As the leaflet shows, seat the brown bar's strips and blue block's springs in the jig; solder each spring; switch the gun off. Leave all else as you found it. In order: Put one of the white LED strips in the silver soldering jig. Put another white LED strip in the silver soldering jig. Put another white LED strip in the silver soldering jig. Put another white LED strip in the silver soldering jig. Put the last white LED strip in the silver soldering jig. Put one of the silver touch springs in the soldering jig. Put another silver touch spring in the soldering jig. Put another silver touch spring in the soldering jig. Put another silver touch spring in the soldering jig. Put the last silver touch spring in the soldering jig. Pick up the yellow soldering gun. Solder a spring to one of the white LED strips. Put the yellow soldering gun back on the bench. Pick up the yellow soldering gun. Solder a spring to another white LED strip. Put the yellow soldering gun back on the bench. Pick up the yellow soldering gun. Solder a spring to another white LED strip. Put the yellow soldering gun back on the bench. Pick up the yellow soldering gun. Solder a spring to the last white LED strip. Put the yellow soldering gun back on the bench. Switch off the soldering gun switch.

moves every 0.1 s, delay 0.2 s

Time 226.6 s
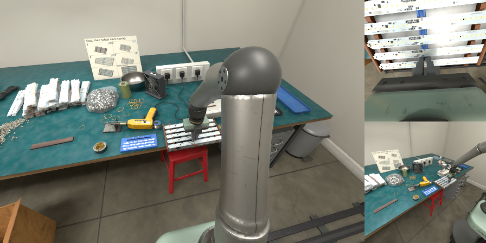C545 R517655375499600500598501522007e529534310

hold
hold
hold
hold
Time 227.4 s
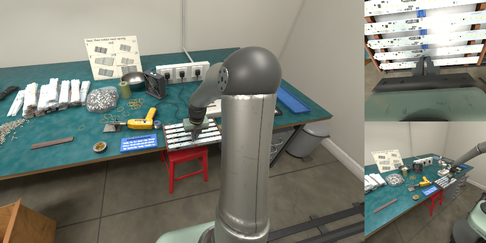C545 R517655375499600500598501522007e529534310

hold
hold
hold
hold
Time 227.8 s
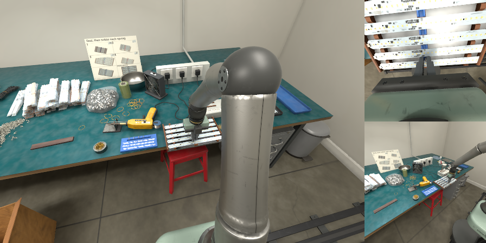C545 R517655375499600500598501522007e529534310

hold
hold
hold
hold
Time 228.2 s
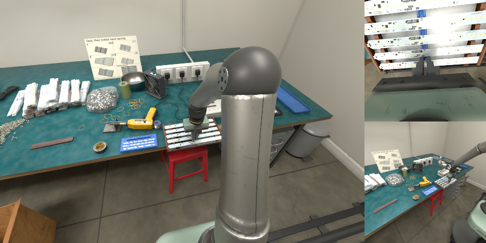C545 R517655375499600500598501522007e529534310

hold
hold
hold
hold
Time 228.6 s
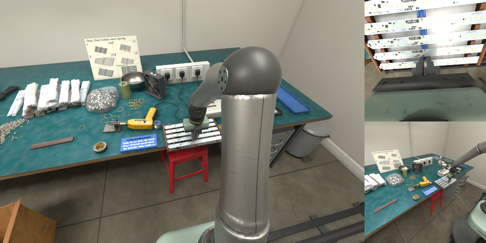C545 R517655375499600500598501522007e529534310

hold
hold
hold
hold
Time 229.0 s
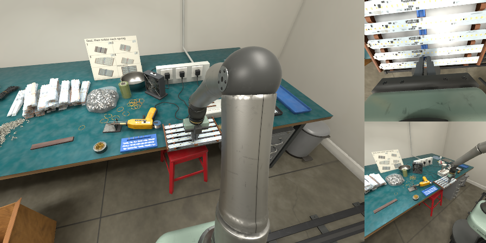C545 R517655375499600500598501522007e529534310

hold
hold
hold
hold
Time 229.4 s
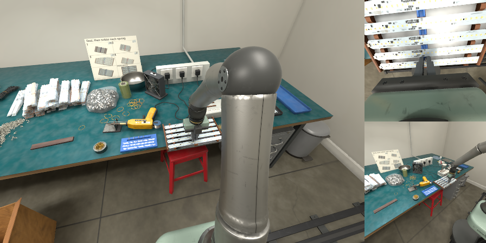C545 R517655375499600500598501522007e529534310

hold
hold
hold
hold
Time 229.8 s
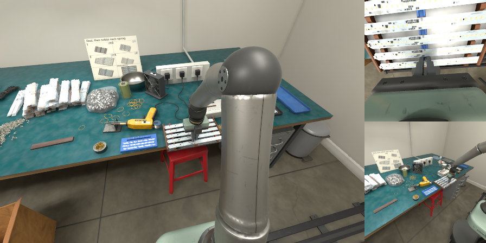C545 R517655375499600500598501522007e529534310

hold
hold
hold
hold
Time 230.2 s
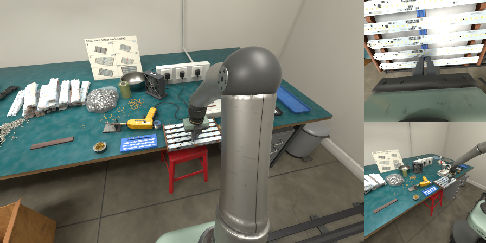C545 R517655375499600500598501522007e529534310

hold
hold
hold
hold
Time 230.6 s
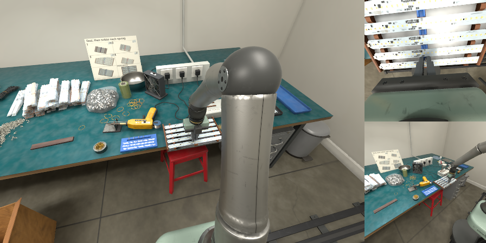C545 R517655375499600500598501522007e529534310

hold
R500498500
R500496500
R499495500
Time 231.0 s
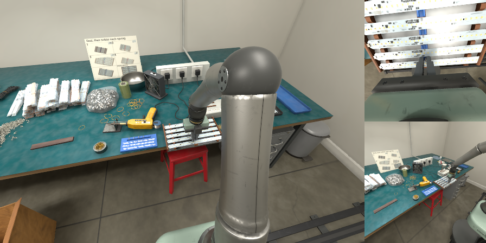C545 R517655375499600500598501522007e529534310

R498497500500500500493
hold
R500501500
R500502500
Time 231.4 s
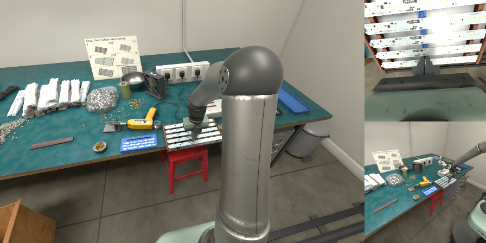C545 R516653375499600500598501522000e529534309

R500504500
R500504500
R500503500
R500502500
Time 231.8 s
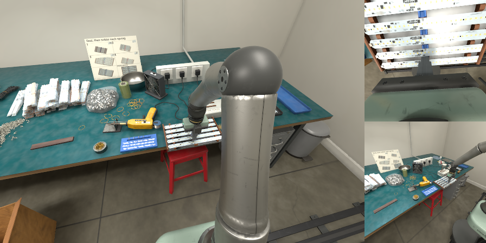C545 R516654375499600500598501522000e529534309

hold
R499501500
R498501500
hold
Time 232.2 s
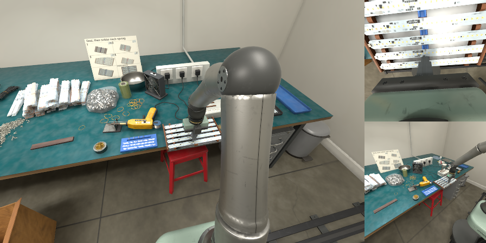C545 R516655375499600500598501522000e529534310

hold
R500498500
R500496500
R500494500
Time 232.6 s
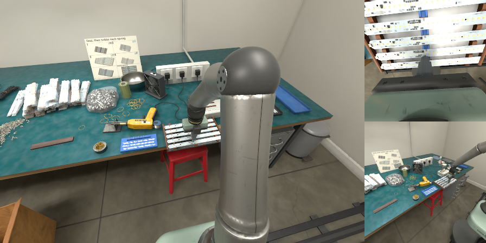C545 R516655375499600500598501522000e529534310

R500493500500500500510
R500493500501500500509
R500495500
hold
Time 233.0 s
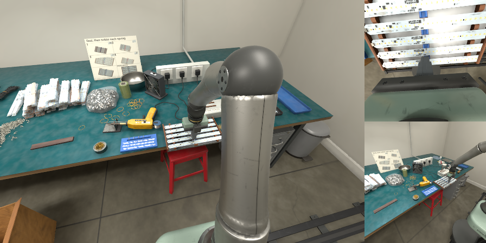C545 R516652375499600500598501522010e529533308

hold
hold
hold
hold
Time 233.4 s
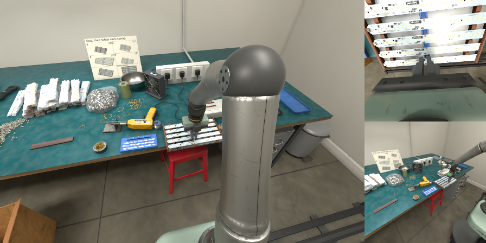C545 R516651375499600501598501522008e529533307

hold
hold
hold
hold
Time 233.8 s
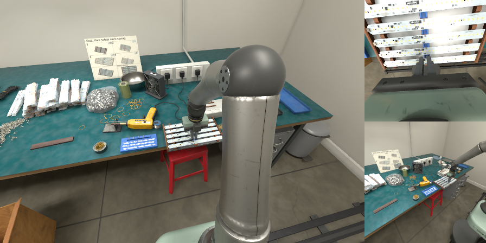C545 R516651375499600501598501522008e529533307

hold
hold
hold
hold
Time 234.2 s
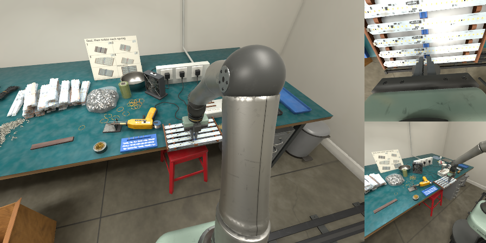C545 R516651375499600501598501522008e529533307

hold
hold
hold
hold
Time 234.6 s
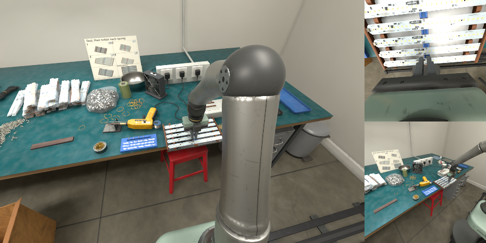C545 R516651375499600501598501522008e529533307

hold
hold
hold
hold
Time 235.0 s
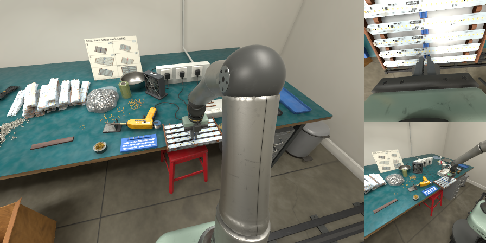C545 R516651375499600501598501522008e529533307

R495493500
R488487501
R472488502
R456493503499501500500
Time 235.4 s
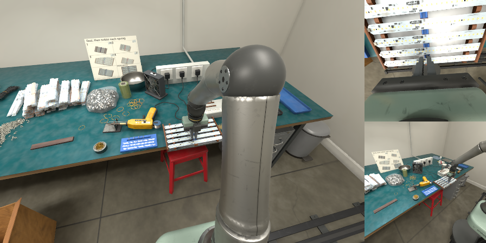C545 R515650375499600501598501522008e529532306

R445496504
R440499505500501500500e480509512
R438500505
R438500505500501500500
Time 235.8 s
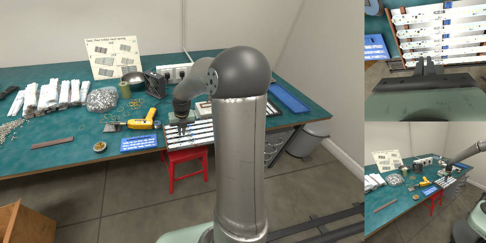C545 R500646376499600500598501521008e522534308

R438501504
R441502504500501500500
R449505504
R460508503
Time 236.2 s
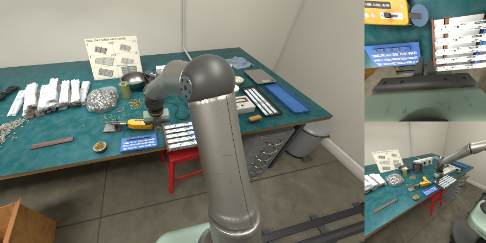C545 R469646378500600500598500519008e511539314

R477511502
R492513501
R499508501
R500502500
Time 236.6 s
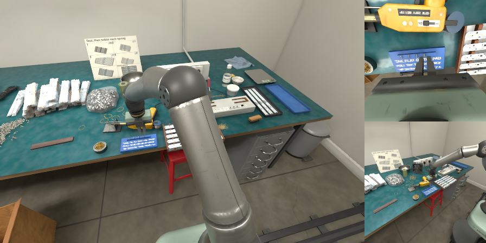C545 R452649379500600500598500519008e501546318

hold
hold
hold
hold
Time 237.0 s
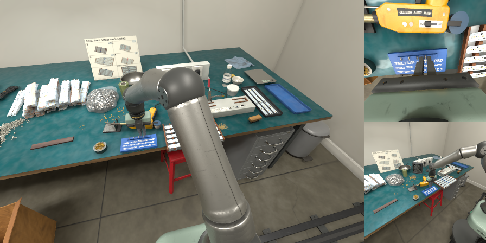C545 R451651380500600500598500519008e501547319

hold
hold
hold
R500504500
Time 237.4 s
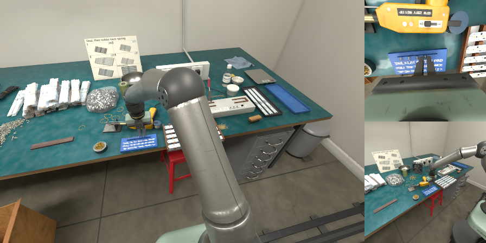C545 R451651380500600500598500519008e501547319

R500507500
R500508500
R500506500
R500505500
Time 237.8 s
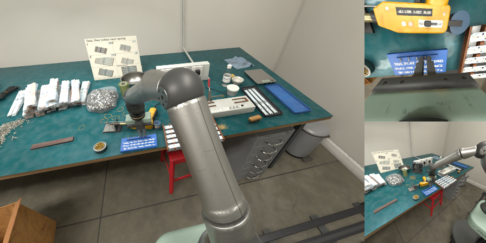C545 R451653380500600500598500519008e500548320

R500504500
hold
hold
hold
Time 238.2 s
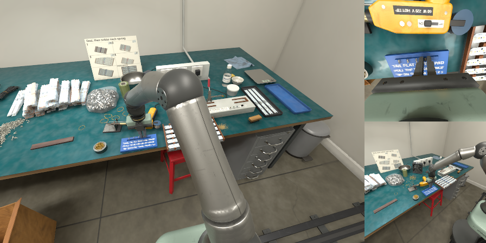C545 R451655380500600500598500519008e500549320

hold
hold
R500500500500501500503
R500500500500501500503
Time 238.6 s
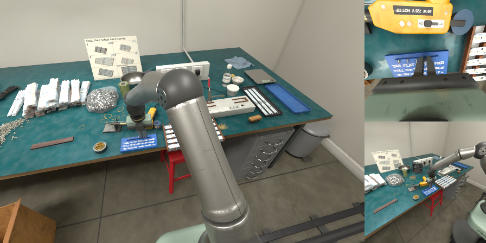C545 R451655380500600500598500519008e500549320

R500500500500500500496
hold
hold
hold
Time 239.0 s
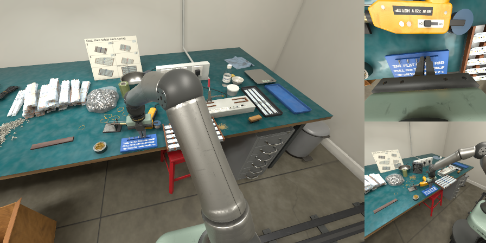C545 R451655380500600500598500518004e500549320

R500495500
R501490500
R509484500
R519481501
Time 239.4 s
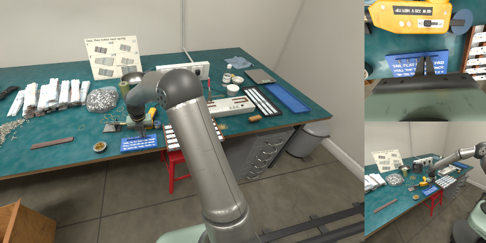C545 R451654380500600500598500518004e500548320

R536485502500499500500
R549493503
R556497503
R558499502500499500500
